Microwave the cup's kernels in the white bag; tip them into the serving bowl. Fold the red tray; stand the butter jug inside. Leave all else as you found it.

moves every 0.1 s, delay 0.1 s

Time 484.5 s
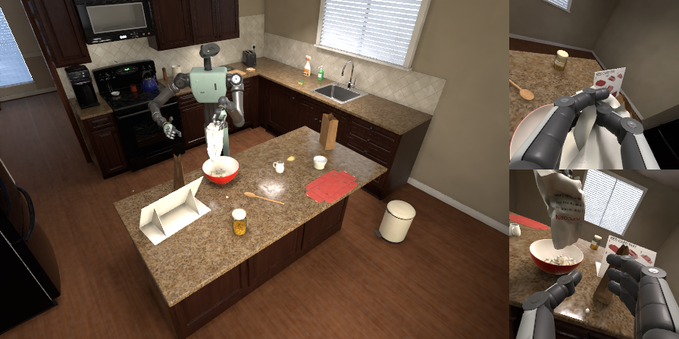C536 R351775733565509424433458438036t500473645i523526646m500526647r477526647e275774858 L435741702488537408408460496000t500500643i523511641m500485652r477479645e465786810

hold
hold
hold
hold
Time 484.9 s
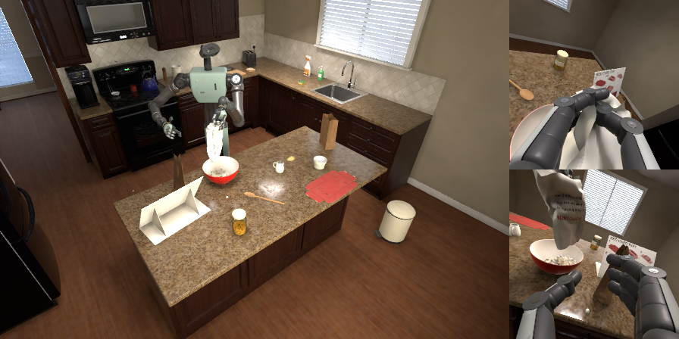C536 R351775733565509424433458438036t500473645i523526646m500526647r477526647e275774858 L435741702488537408408460496000t500500642i523511641m500485652r477479645e465786810

hold
hold
hold
L504509502
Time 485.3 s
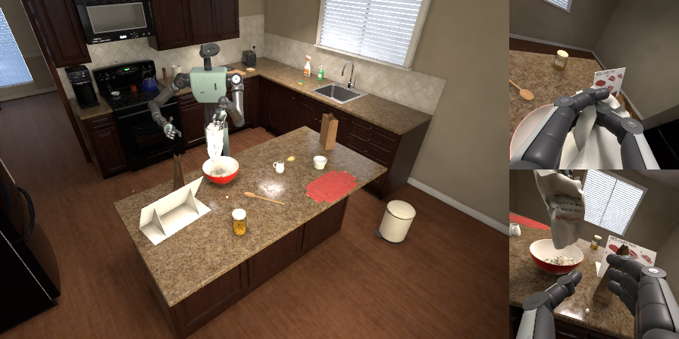C536 R351775733565509424433458438036t500473645i523526646m500526647r477526647e275774858 L435741702488537408408460496000t500500642i523511641m500485652r477479645e465786810

L508518504
L510522504
L509516504
L506483503
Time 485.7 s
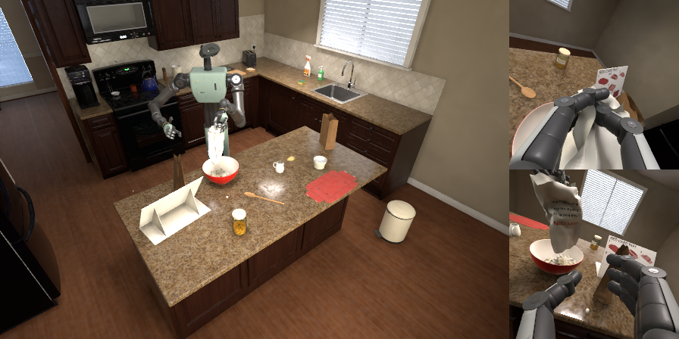C536 R351775733565509424433458438036t500473645i523526646m500526647r477526647e275774858 L436746702488537408408460496000t500499642i523511641m500485652r477479645e468789814

L503458502
L499489501e495495492
L499531501e530509515
L504508502e510502503
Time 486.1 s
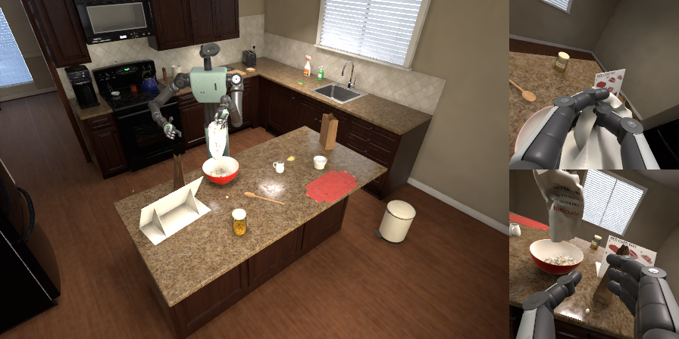C536 R351775733565509424433458438036t500473645i523526646m500526647r477526647e275774858 L438739703488537408409460496000t500499642i523511641m500485652r477479645e463787811

L505468503e475488482
L500491502e494497495
L497532501e529510516
L501509501e510502503
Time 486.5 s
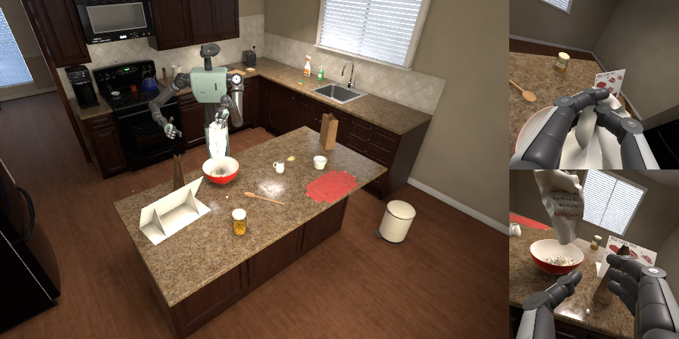C536 R352775733565509424433458438036t500473645i523526646m500526647r477526647e275774858 L438741703488537408409460496000t500499642i523511641m500484652r477479645e463787811

L504470502e475488483
L501491502e494496495
L499533501e530510517
L502518501e518505509
